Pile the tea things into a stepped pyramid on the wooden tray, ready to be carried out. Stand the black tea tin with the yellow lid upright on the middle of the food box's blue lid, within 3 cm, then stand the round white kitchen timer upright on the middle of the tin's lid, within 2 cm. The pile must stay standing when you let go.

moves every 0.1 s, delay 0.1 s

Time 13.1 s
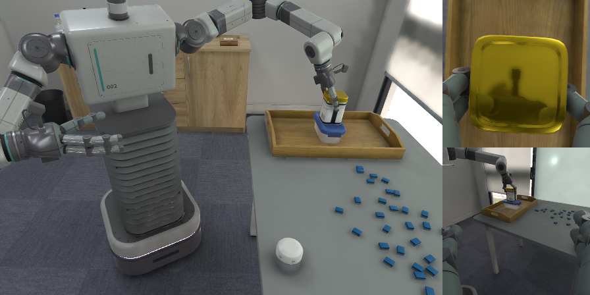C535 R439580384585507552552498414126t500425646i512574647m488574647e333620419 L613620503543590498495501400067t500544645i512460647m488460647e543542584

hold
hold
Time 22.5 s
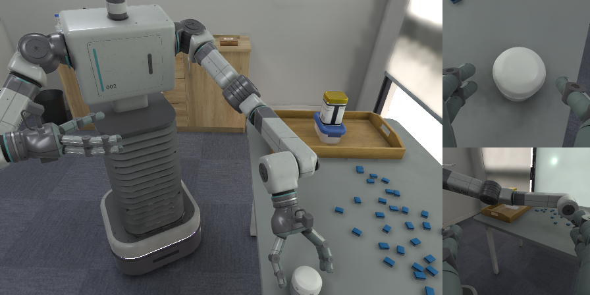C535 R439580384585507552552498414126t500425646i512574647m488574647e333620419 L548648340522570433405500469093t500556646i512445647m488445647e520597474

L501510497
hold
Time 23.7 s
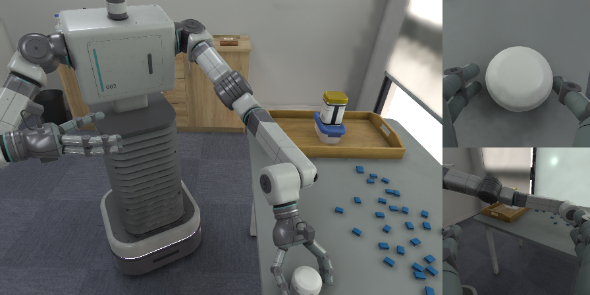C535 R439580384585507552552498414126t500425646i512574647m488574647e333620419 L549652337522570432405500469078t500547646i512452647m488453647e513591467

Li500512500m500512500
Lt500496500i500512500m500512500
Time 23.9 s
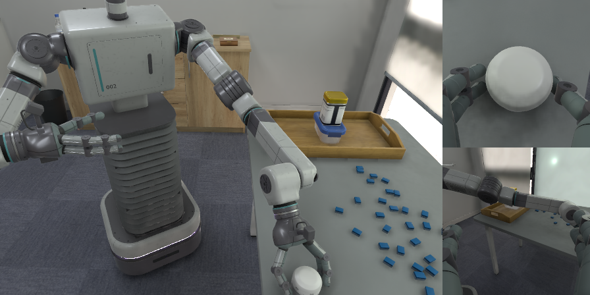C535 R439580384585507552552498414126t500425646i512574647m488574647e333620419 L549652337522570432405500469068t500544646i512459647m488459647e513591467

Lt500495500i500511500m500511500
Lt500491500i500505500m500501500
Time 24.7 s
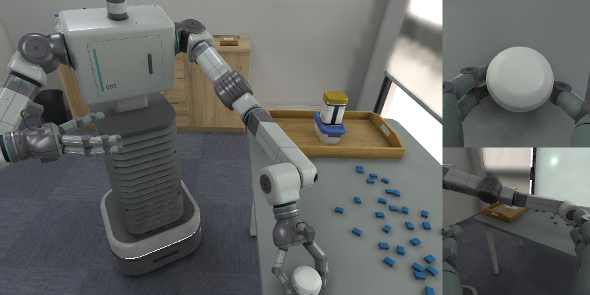C535 R439580384585507552552498414126t500425646i512574647m488574647e333620419 L549652337522570432405500469054t500539645i512469646m488467646e513591467

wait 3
L499491505
L499483505
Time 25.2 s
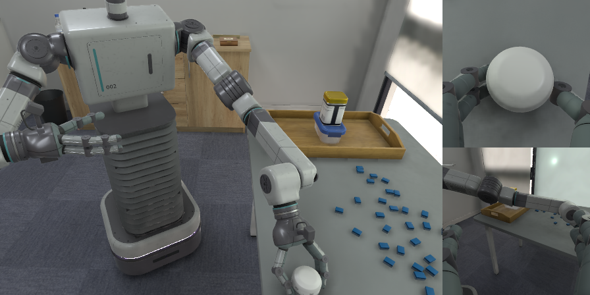C535 R439580384585507552552498414126t500425646i512574647m488574647e333620419 L549652337522570432405500469054t500539645i512469646m488467647e513591467

L500470504
L499459505
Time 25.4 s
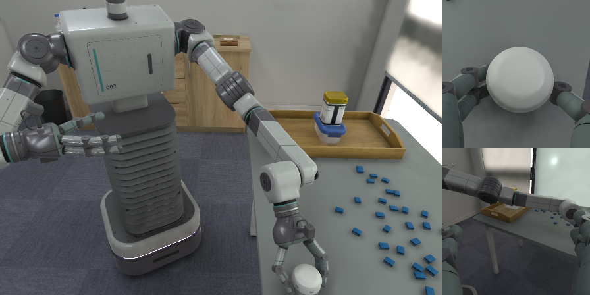C535 R439580384585507552552498414126t500425646i512574647m488574647e333620419 L549650337523570432405500469054t500539645i512469646m488467647e515592469

L502451512499498500500
L505450520499497500500
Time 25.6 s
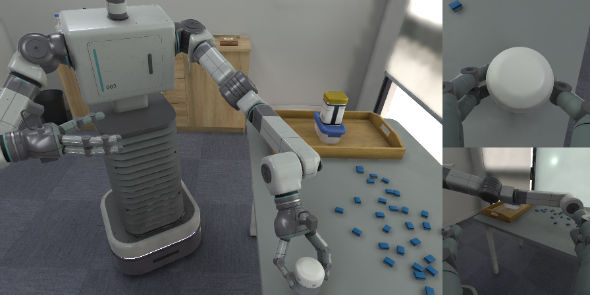C535 R439580384585507552552498414126t500425646i512574647m488574647e333620419 L549642337523570432405500469054t500539645i512469646m488467647e518592471

L510454530500496500500e526505524
L513458539500496500500
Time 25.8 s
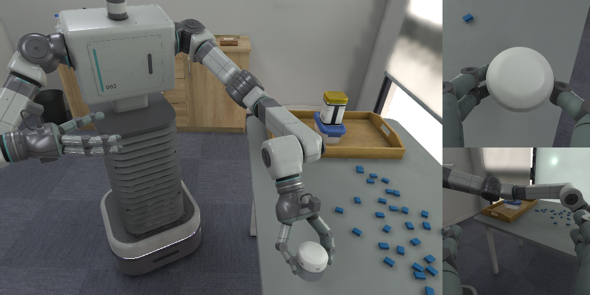C535 R439580384585507552552498414126t500425646i512574647m488574647e333620419 L550632341524570432406500467054t500539645i512469646m488467647e524593475

L516467546500495501500
L517473549500495501500
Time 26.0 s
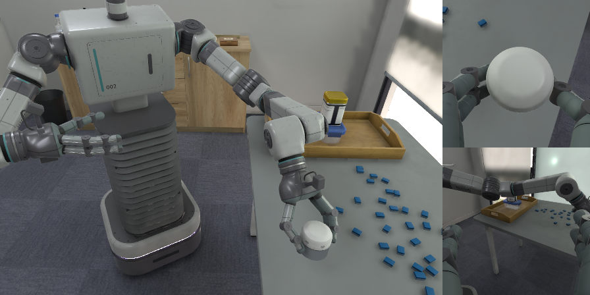C535 R439580384585507552552498414126t500425646i512574647m488574647e333620419 L552624348526570433407501464054t500539645i512469646m488467647e531595482

L518478551500494500500
L518482551500494500500
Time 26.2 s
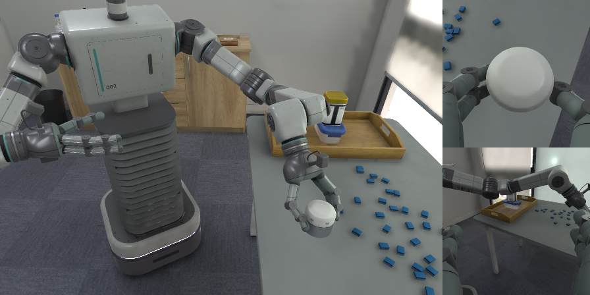C535 R439580384585507552552498414126t500425646i512574647m488574647e333620419 L556618358528570434408500460054t500539645i512469646m488467647e537596490

L518485552501494501500
L519485552500494501500
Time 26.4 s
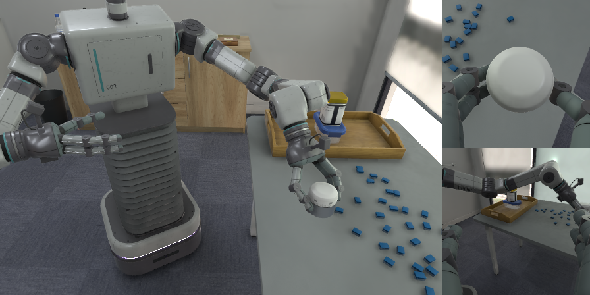C535 R439580384585507552552498414126t500425646i512574647m488574647e333620419 L560615368532569435410500456054t500539645i512469646m488467647e543597499

L519486552500494500500
L519486553500494500500e513499540
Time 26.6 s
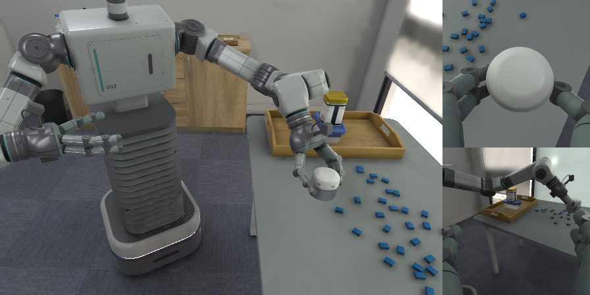C535 R439580384585507552552498414126t500425646i512574647m488574647e333620419 L564612379534570437412500453054t500539645i512469646m488467647e547597507

L518486553500494500500
L518486551500494500500
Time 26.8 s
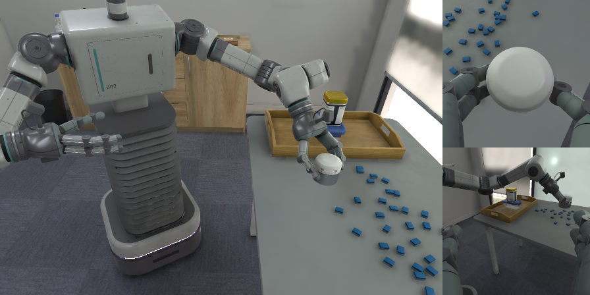C535 R439580384585507552552498414126t500425646i512574647m488574647e333620419 L569610390537569438414500449054t500539645i512469646m488467647e551596517

L519486552501493500500
L519486553501493501500
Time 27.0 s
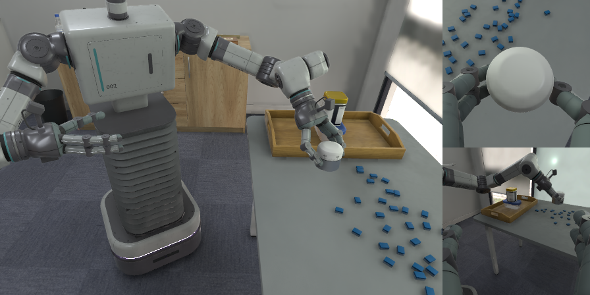C535 R439580384585507552552498414126t500425646i512574647m488574647e333619419 L573607400540569440416500445054t500539645i512469646m488467647e553595526

L518486553500493501500
L517486551500493500500
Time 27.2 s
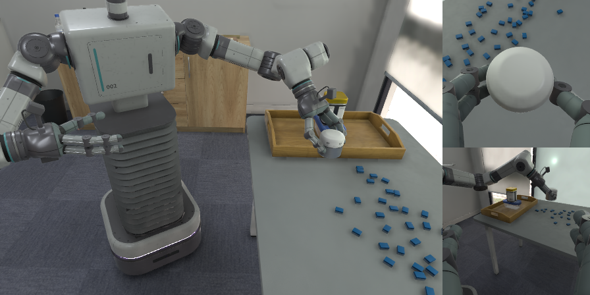C535 R439580384585507552552498414126t500425646i512574647m488574647e333619419 L577605411542570442419500441054t500539645i512469646m488467647e556592535

L517486551500493500500
L517487551500493500500
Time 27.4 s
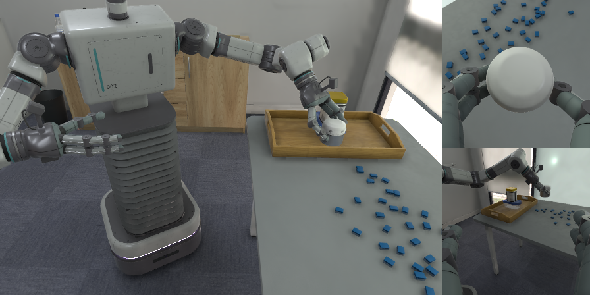C535 R439580384585507552552498414126t500425646i512574647m488574647e333619419 L582602422545570444422500437054t500539645i512469646m488467647e557588545

L517486551500494500500
L517486552501494500500
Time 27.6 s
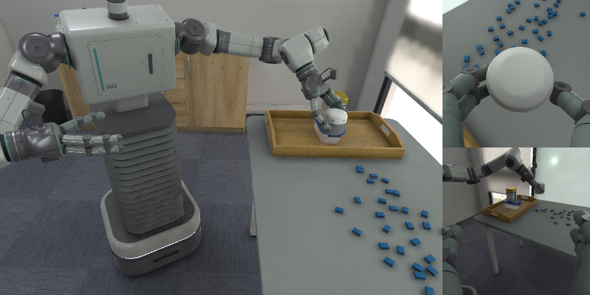C535 R439580384585507552552498414126t500425646i512574647m488574647e333619419 L586600432548570446426500433054t500539645i512469646m488467647e557581555

L517486552501494500500
L517486552500493500500
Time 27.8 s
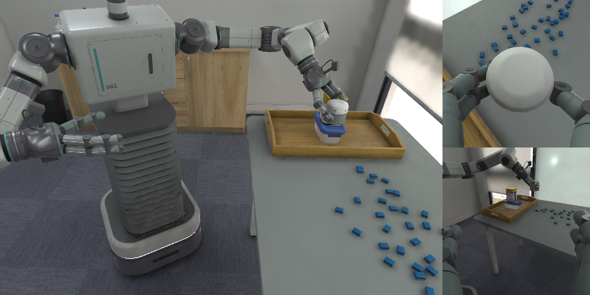C535 R439580384585507552552498414126t500425646i512574647m488574647e333619419 L590597443550570449428500430054t500539645i512469646m488467647e555571566

L518487553500493500500
L517488553500494500500
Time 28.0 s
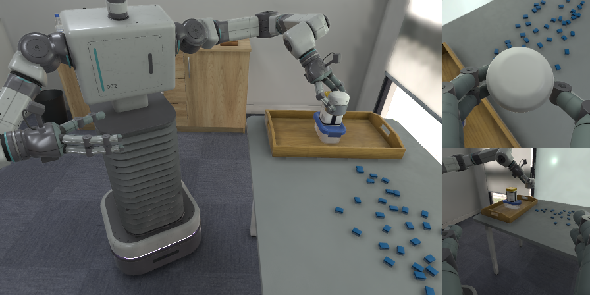C535 R439580384585507552552498414126t500425646i512574647m488574647e333619419 L594595453553570451432500427054t500539645i512469646m488467647e551558575

L517489552500495500500e470462527
L518490552500495500500e471474525
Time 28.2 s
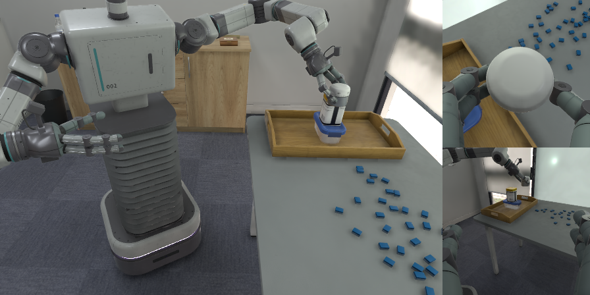C535 R439580384585507551552498414126t500425646i512574647m488574647e333619419 L598593464555570454435500424054t500539645i512469646m488467647e544545583

L518493553501495500500
L518495554501495500500
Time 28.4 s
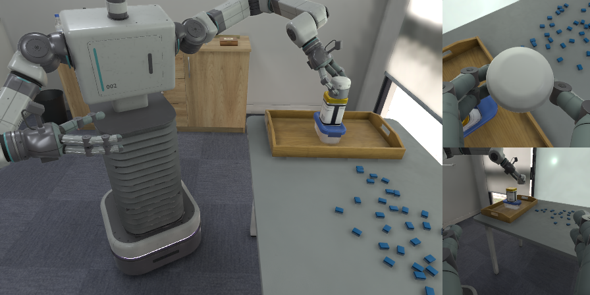C535 R439580384585507551552498414126t500425646i512574647m488574647e333619419 L602591474556570455438500422054t500539645i512469646m488467647e538539589

L517498553500495500500
L516501549500495500500
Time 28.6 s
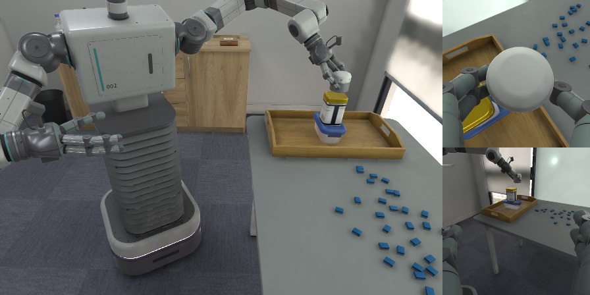C535 R439580384585507552552498414126t500425646i512574647m488574647e333619419 L607591486558570458441500419054t500539645i512469646m488467647e532535594

L513506541500496500500
L510510532500497500500
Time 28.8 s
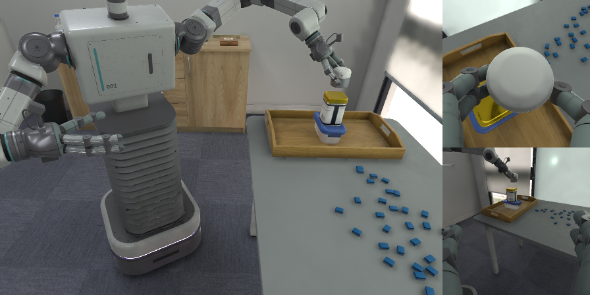C535 R439580384585507552552498414126t500425646i512574647m488574647e333619419 L611591496559570460444500417054t500539645i512469646m488467647e526533598

L505513519
L501510508501499500500
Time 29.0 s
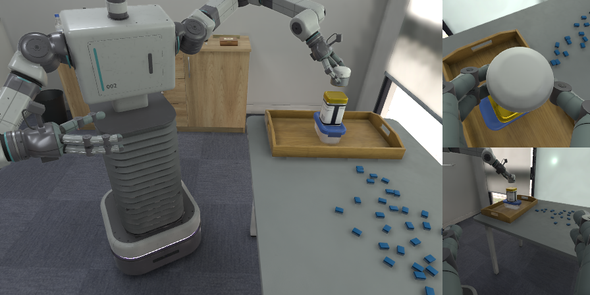C535 R439580384585507552552498414126t500425646i512574647m488574647e333619419 L614594503560570461446500416054t500539645i512469646m488467647e524533600

L499506502
hold
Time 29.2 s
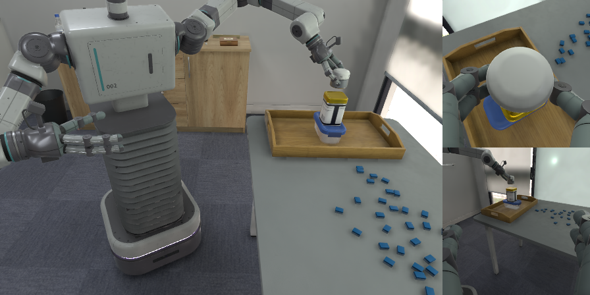C535 R439580384585507551552498414126t500425646i512574647m488574647e333619419 L615597505560570462446500416054t500539645i512469646m488467647e524533600

hold
hold
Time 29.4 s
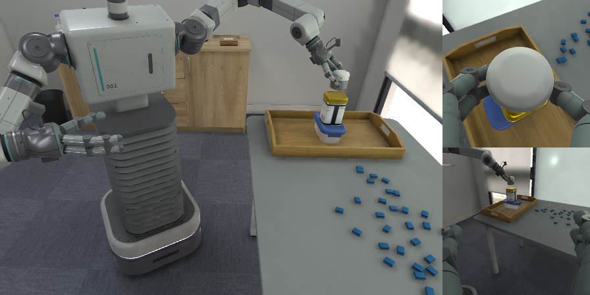C535 R439580384585507552552498414126t500425646i512574647m488574647e333619419 L615597505560570462446500416054t500539645i512469646m488467647e524533600

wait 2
L497497500
hold
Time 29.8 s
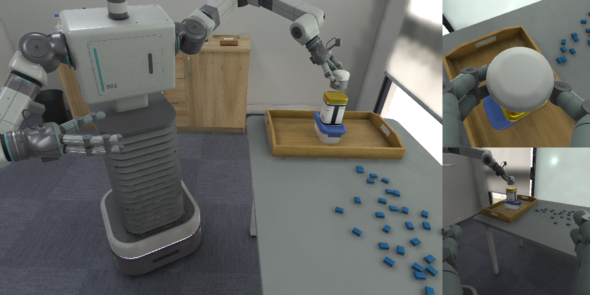C535 R439580384585507552552498414126t500425646i512574647m488574647e333619419 L615597505560570462446500416054t500539645i512469646m488467647e524533600

hold
hold
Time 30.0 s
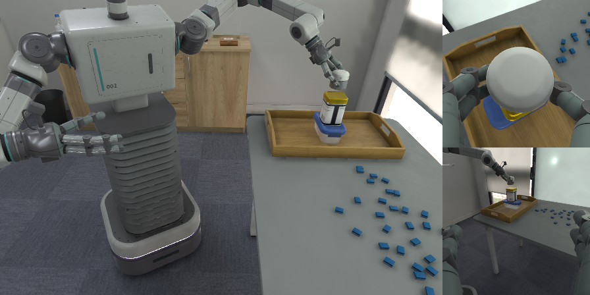C535 R439580384585507552552498414126t500425646i512574647m488574647e333619419 L614597505560570462446500416054t500539645i512469646m488467647e524533600

L499503499
L499508497
L499512497
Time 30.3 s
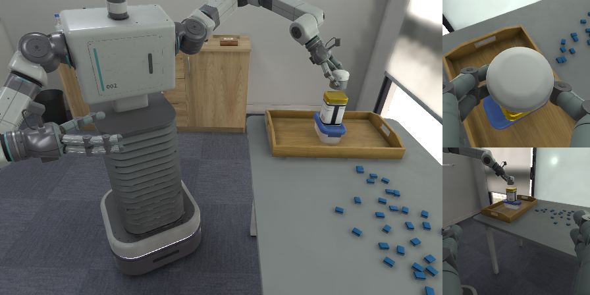C535 R439580384585507551552498414126t500425646i512574647m488574647e333619419 L614598505560570462446500416054t500539645i512469646m488467647e524533600

L499513498
L499511500
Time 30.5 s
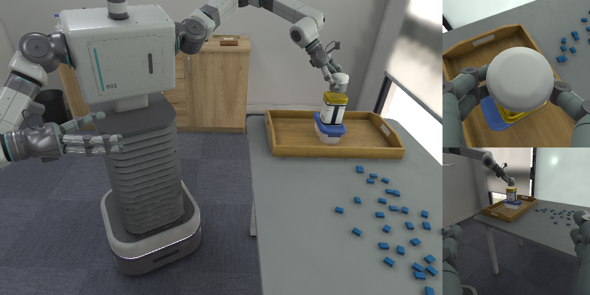C535 R439580384585507551552498414126t500425646i512574647m488574647e333619419 L614601504560570462446500416054t500539645i512469646m488467647e525533599

L499507500
hold
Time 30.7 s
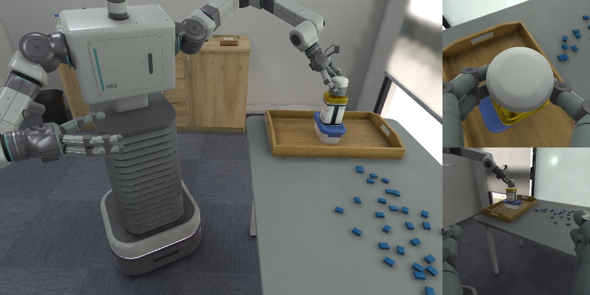C535 R439580384585507552552498414126t500425646i512574647m488574647e333619419 L614604503560570462446500416054t500539645i512469646m488467647e526533598

L498499501
L498498501
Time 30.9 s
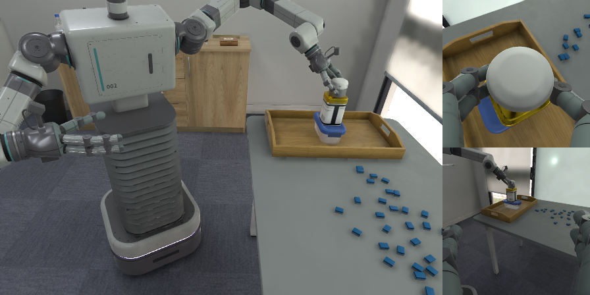C535 R439580384585507552552498414126t500425646i512574647m488574647e333619419 L615605503560570462446500416054t500539645i512469646m488467647e527533598

hold
Lt500479496i500516497m500518496
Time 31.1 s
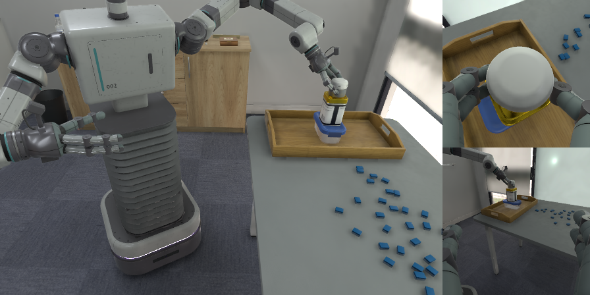C535 R439580384585507552552498414126t500425646i512574647m488574647e333619419 L614605503560570462446500416054t500539645i512469646m488467647e526533598

Lt500493499i500506499m500506499
L499499500t500501500i500499500m500499500
Lt500501500i500499500m500499500e502505501
Lt500501500i500498500m500498500
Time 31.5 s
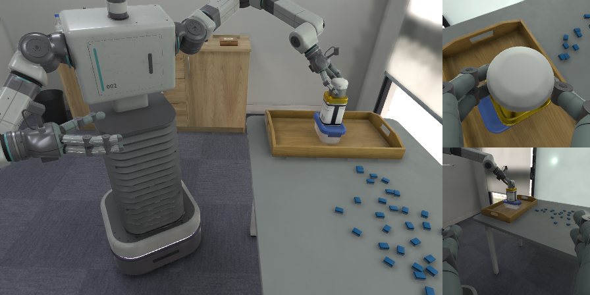C535 R439580384585507552552498414126t500425646i512574647m488574647e333619419 L614605503560570462446500416057t500541645i512468647m488466647e526533598

Lt500502500i500498500m500498500
L498498501t500505500i500493500m500493500
